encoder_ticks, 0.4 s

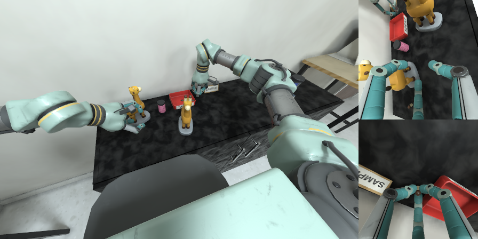R joints 83 40 -81 69 -133 111 83, 608 -319 38, 3 1 -100, 1 100 1, 6, tips 0 -12 146, 9 6 146, -9 5 146. L joints 99 42 -99 135 -133 60 -77, 441 31 130, 36 -56 -75, -92 -33 -20, 50, tips 0 33 146, 29 -17 146, -28 -17 147. Torso joints 273. Base. Camera 99 -25 503, 60 -21 -78, -33 -95 0
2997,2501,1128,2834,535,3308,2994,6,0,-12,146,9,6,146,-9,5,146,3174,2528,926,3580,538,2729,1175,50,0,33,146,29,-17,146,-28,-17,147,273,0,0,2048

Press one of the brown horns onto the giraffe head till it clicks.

2876,2633,1367,3247,485,3083,3361,0,0,-8,144,4,3,143,-5,3,144,3174,2528,925,3579,538,2728,1174,50,0,33,146,29,-17,146,-29,-17,147,273,0,0,2048
